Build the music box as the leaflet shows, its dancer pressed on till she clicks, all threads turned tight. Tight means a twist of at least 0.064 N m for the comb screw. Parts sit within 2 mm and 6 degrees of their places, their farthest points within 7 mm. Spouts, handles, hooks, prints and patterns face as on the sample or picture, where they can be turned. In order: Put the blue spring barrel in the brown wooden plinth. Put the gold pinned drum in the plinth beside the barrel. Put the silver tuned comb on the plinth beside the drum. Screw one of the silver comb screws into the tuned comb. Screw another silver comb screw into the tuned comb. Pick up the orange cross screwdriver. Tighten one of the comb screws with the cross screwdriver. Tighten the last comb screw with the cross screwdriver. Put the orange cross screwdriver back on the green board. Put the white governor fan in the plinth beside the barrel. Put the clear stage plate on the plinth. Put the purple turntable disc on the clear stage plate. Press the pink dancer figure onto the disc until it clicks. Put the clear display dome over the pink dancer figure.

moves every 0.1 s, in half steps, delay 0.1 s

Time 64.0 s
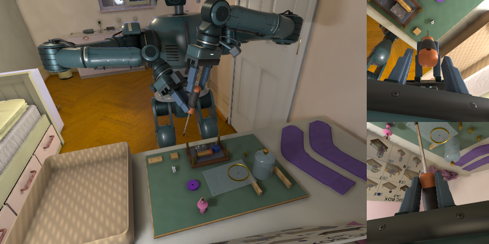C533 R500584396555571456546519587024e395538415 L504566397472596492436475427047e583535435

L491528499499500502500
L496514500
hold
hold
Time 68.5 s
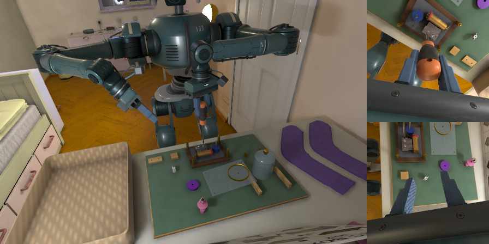C533 R470590393564577495528471409042e372546439 L511595411500600500417500444030e582542433

R482508491537540485500
R486508492528530489500
R491504495517520492500
R497502498509510496500
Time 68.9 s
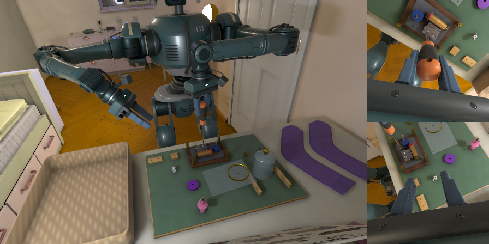C533 R466592392570571495498496400042e370547443 L511595411500600500417500444030e582542433

hold
hold
R500500500500500500500 L497500501
hold
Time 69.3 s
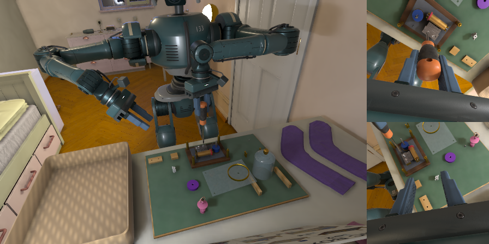C533 R466593391571570495493500400042e369547443 L511595411500600500417500444030e582542433

L497506501
L500512500
L500514500
L500514500
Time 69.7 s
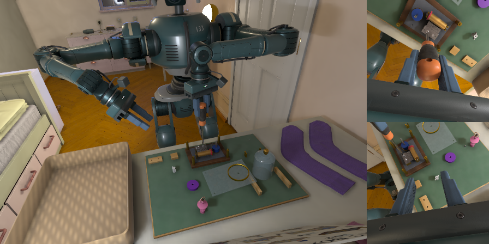C533 R466593391571570495493500400042e369547443 L510596411500600500417500444030e582543433

L500514500
L502512501500508500500
L502510501500544500500
L502510501500584500500
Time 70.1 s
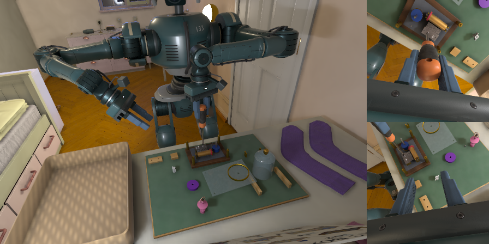C533 R466593392571570495493500400042e369547443 L510598411500600500416500446030e582544433

L502510501500604500500
L503510499500608500500
L503510499502610501500
L503510499500610500500
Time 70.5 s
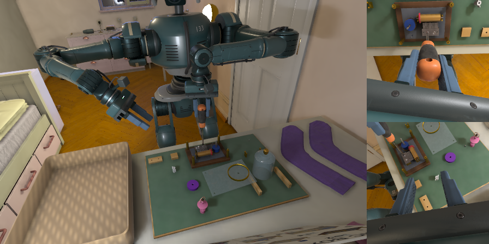C533 R466593392571570495493500400042e369547443 L510598412500600500401500512030e582544433

L503510499500610500500
L504510498500608500500
L502510497500608500500
L502510497500610500500
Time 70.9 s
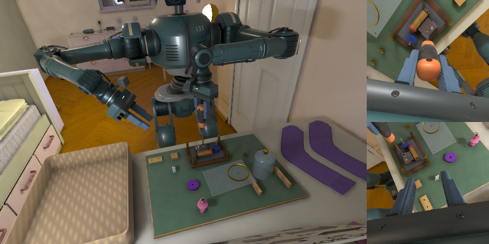C533 R466593392571570495493500400042e369547443 L511598412500600500440500580030e582545433

L502510497500610500500
L502510497500608500500
L501510498500608500500
L499510497500610500500
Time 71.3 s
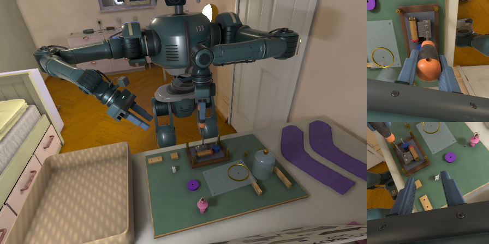C533 R466593392571570495493500400042e369547443 L511598411500600501515499599030e582545433

L499510497500610500500
L499510497499608502500
L499510497499608502500
L499510497499610502500
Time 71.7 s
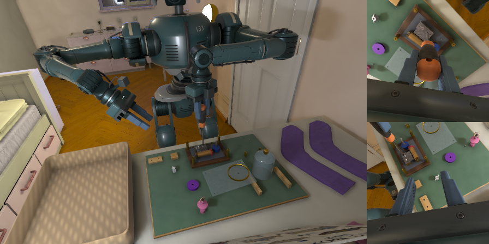C533 R466593392571570495493500400042e369547443 L511598411501600500582499558030e582546433

L497510498502610501500
L497510498502610501500
L498510499501608503500
L499510502501608503500
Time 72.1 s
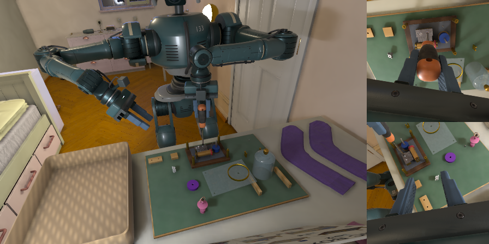C533 R466593392571570495493500400042e369547443 L511598411501600500598499481030e581546432

L497508501501610503500
L497508501502602501500
L499508502502564501500
L500508500501524503500
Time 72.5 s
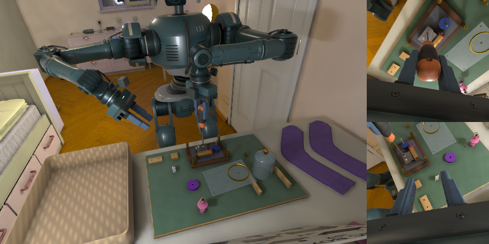C533 R466593392571570495493500400042e369547443 L510598411501600500556499417030e581546432

hold
hold
L499502502
L499496502500494500500
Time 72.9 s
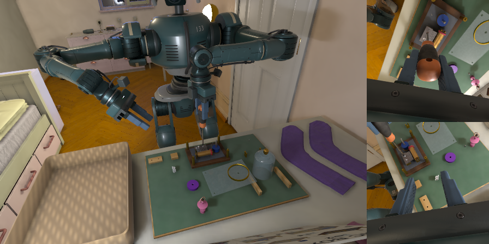C533 R466593392571570495493500400042e369547443 L510598411500600500547500412030e581546433

L500494500500456500500
L501496498499416502500
L502498497499396502500e502494501
L503500499500392500500
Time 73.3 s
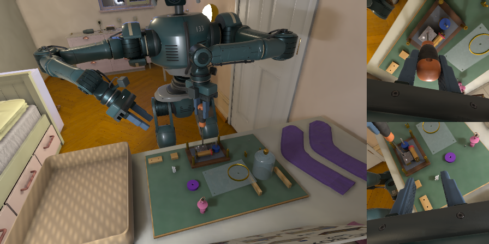C533 R466593391571570495493500400042e369547443 L510598411500600500573499431030e581546433

L503500499500392500500
L502500501500394500500
L502500501500394500500
L502500501500392500500e502494501
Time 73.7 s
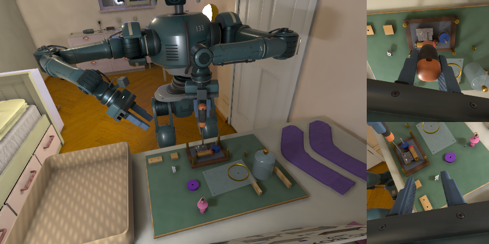C533 R466593391571570495493500400042e369547443 L511598411500600500600500504030e582545433

L502500501500392500500
L502498501498392499500
L502500501498392499500
L502500501500392500500
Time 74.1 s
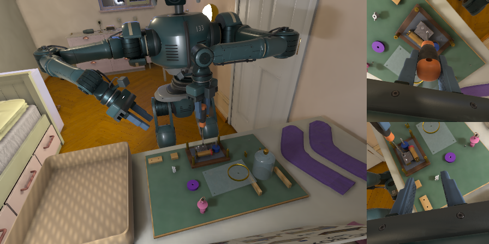C533 R466593391571570495493500400042e369547443 L511598411500600500566500575030e582544433

L501500503500392500500
L499500502500392500500e502490501
L499500502500394500500
L499500502500394500500
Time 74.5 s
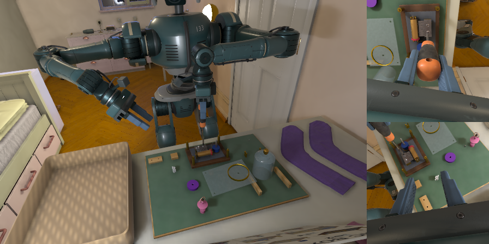C533 R466593391571570495493500400042e369547443 L511598411500600500492500600030e582544433

L499500502498392499500
L499500502498392499500
L499500502500392500500
L499500502500392500500
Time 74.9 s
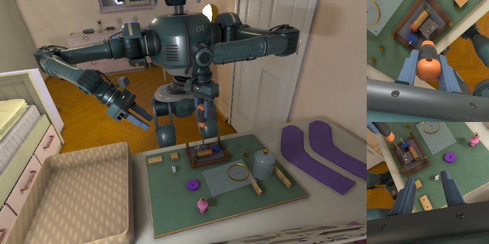C533 R466593391571570495493500400042e369547443 L511598412500600500423500564030e582543433

L497498501500392500500
L497498501501392498500
L498500499501392498500e494486499
L498500499498400499500
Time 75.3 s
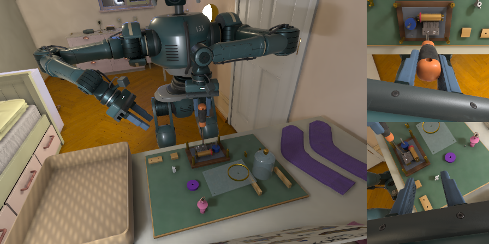C533 R466593391571570495493500400042e369547443 L511598412500600500401500489030e582542433

L500500500498438499500
L500500500500478500500
hold
hold
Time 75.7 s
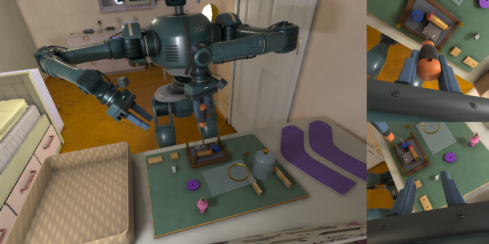C533 R466593391571570495493500400042e369548443 L510598412500600500417500445030e582540433

L498500499500500500500
L497500498
hold
hold
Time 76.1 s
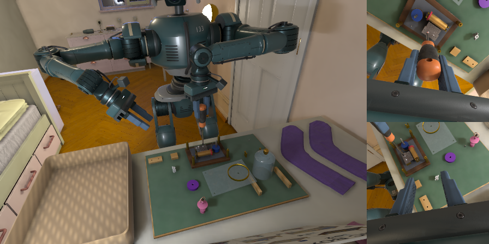C533 R466593391571570495493500400042e369548443 L510598411500600500417500444030e581540433

L500502500
L500504500
L500508500
L499510502500508500500
L501508503500544500500
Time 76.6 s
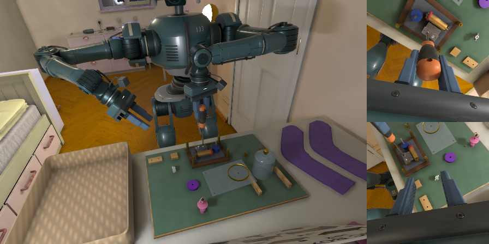C533 R466593391571570495493500400042e369548443 L510598411500600500417500444030e581541433

L502508501502584501500
L502508501502604501500
L502508501502608501500
L503508502502610501500
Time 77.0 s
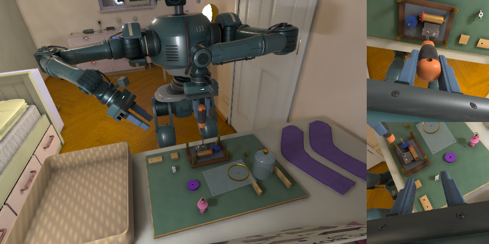C533 R466593392571570495493500400042e369548443 L510598412500600500400500492030e581541433

L504508500502610501500
L503508499502608501500
L503508499500608500500
L503508499500610500500
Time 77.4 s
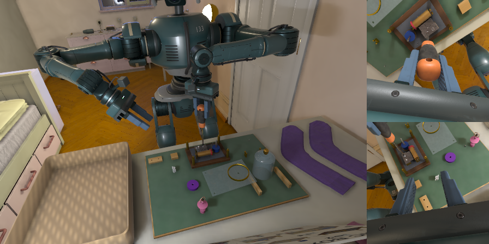C533 R466593392571570495493500400042e369548443 L511598412500600500425500566030e582543433

L502508497500610500500
L502508497500608500500
L502508497500608500500
L502508497500610500500
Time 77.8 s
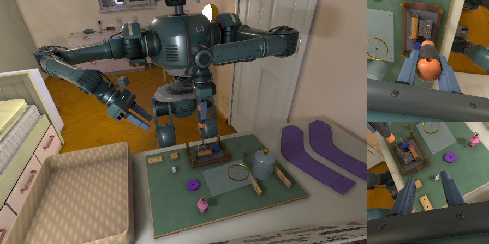C533 R466593392571570495493500400042e369548443 L511598411500600500496500600030e582544433

L499508497500610500500
L499508497500610500500
L499508497500608500500
L499508497499608502500
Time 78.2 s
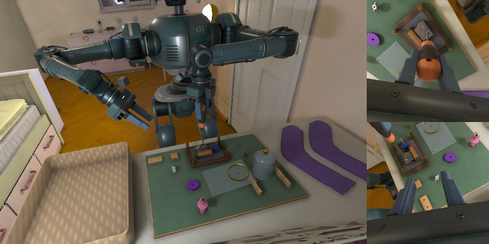C533 R466593392571570495493500400042e369548443 L511598411501600501569499572030e582544433

L499508497499610502500
L498508496499610502500
L497508498500608500500
L497508498500608500500
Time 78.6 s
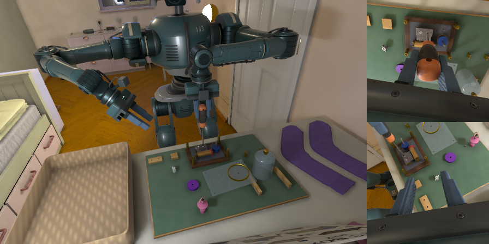C533 R466593392571570495493500400042e369548443 L511598411501600500600499501030e581545433

L498508499501610503500
L498508499501610503500
L497508501501602503500
L497508501499564502500
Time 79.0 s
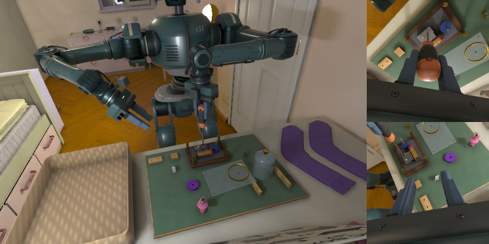C533 R466593392571570495493500400042e369548443 L510598411501600500570500428030e581545432

L497508501499524502500
hold
hold
L498500499
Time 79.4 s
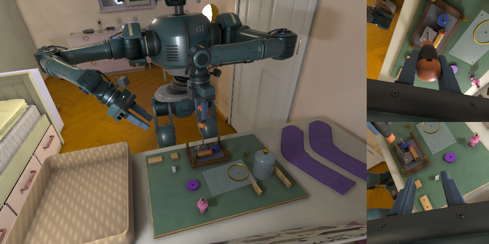C533 R466593392571570495493500400042e369548443 L510598411501600500547499412030e581545432

L500494500501494503500
L501492498499456502500
L501496498499416502500e502492501
L503500499500396500500
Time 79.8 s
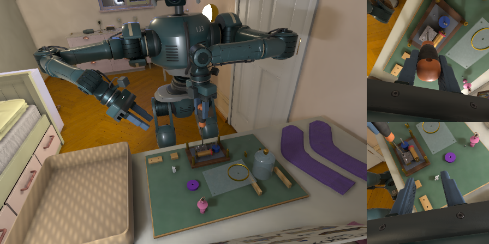C533 R466593391571570495493500400042e369548443 L510598411500600500565500424030e581545433

L503500499500392500500
L502500501500392500500
L502498501500392500500
L501500503500392500500
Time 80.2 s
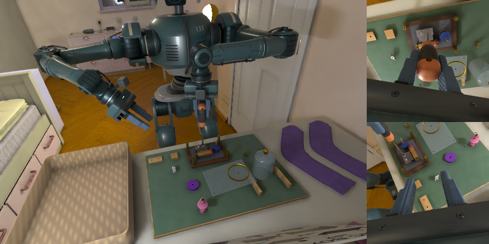C533 R466593391571570495493500400042e369547443 L511598411500600500600500494030e581544433

L501500503498392499500e502490501
L501500503498394499500
L501500503500394500500
L500500500500392500500
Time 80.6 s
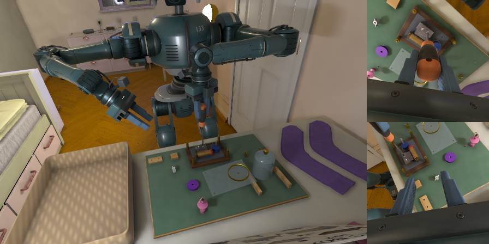C533 R466593391571570495493500400042e369547443 L511598411500600500574500567030e582543433

L500500500500392500500
L499500502500392500500
L499500502498392499500
L499498502498392499500e502490501
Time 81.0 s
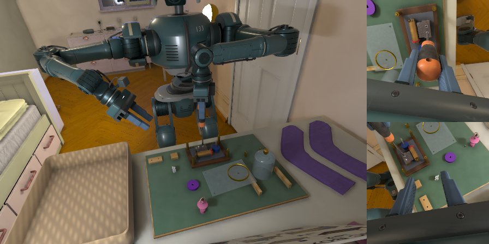C533 R466593391571570495493500400042e369547443 L511598411500600501503499600030e582543433

L499498502500392500500
L499500502500392500500
L497502501500394500500
L497500501498394499500
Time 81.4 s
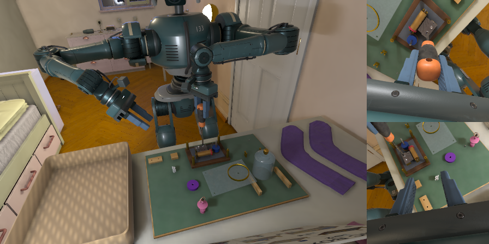C533 R466593391571570495493500400042e369547443 L510598412500600500430500571030e582541433

L497500501498392499500e496486500
L498500499500392500500
L498498499500392500500
L499500497500392500500
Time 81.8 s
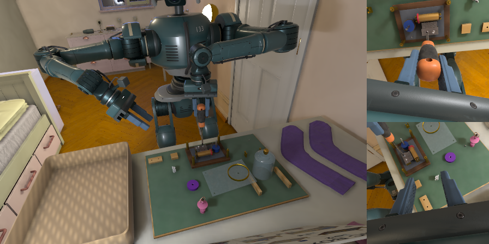C533 R466593391571570495493500400042e369548443 L510598412500600500400500500030e581539433

L498500499500400500500
L500500500500436500500
hold
hold
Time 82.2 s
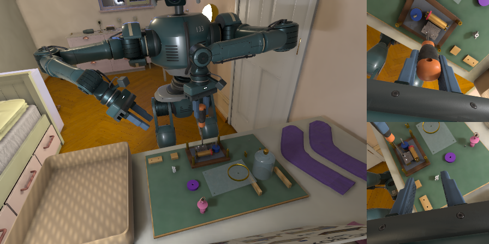C533 R466593391571570495493500400042e369548443 L510598412500600500417500445030e581539433

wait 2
L503500499
L503502499
L500504500
L500508500
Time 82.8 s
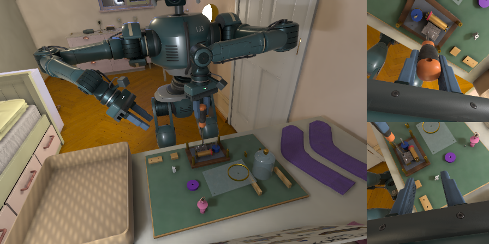C533 R466593391571570495493500400042e369548443 L510598411500600500417500445030e581539433

L500508500500506500500
L500508500500544500500
L501508503500584500500
L502508501500604500500
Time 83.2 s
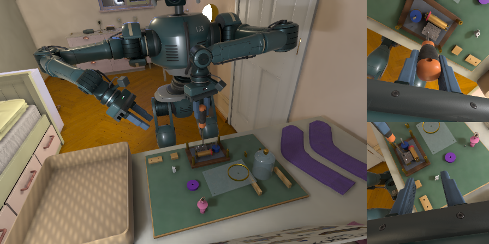C533 R466593392571570495493500400042e369548443 L510598411500600500410500456030e581539433

L502508501502608501500
L502508501502610501500
L502508501502610501500
L502508501502608501500
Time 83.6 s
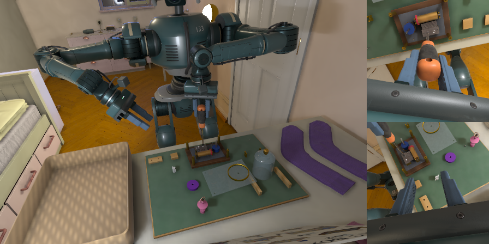C533 R466593392571570495493500400042e369548443 L510598412500600500405500532030e581541433

L503506499502608501500
L504506500500610500500
L503506499500610500500
L503506499500608500500
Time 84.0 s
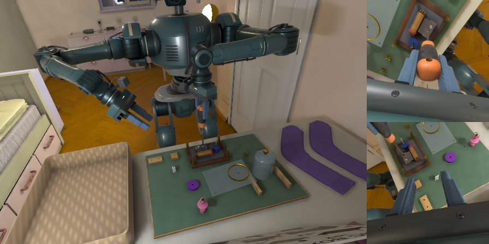C533 R466593392571570495493500400042e369548443 L511598412500600500457500590030e582542433

L503506499500608500500e500502500
L501506498500610500500
L501506498501610498500
L501506498501608498500
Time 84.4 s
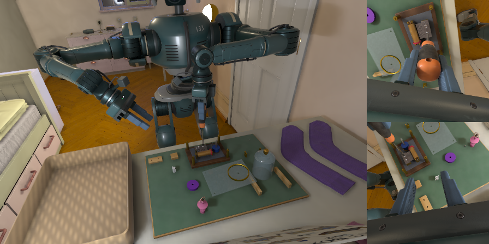C533 R466593392571570495493500400042e369547443 L511599412500600500535500594030e582543433

L501506498500608500500
L501506498502610501500
L499506497500610500500
L499506497501608498500
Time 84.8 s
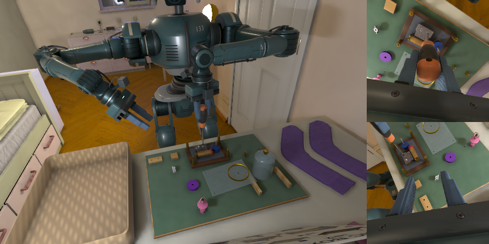C533 R466593392571570495493500400042e369547443 L511599411500600500592500540030e582544433

L499506497500608500500
L498506499500608500500
L498506499500610500500
L498506499500610500500
